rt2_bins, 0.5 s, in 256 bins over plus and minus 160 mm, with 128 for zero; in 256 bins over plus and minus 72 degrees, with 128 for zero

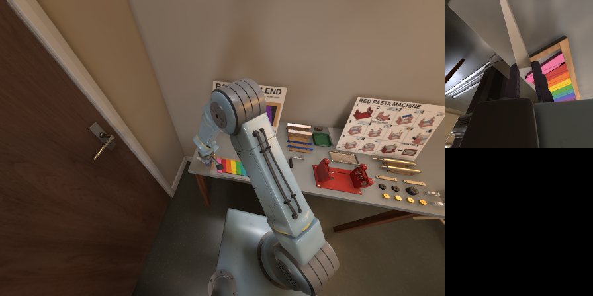R 384 359 50, 0 0 -100, 93 -36 0, 20. Camera 12 201 725, 58 13 -80, 22 -98 0

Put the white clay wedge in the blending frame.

0 101 107 120 128 128 32 255
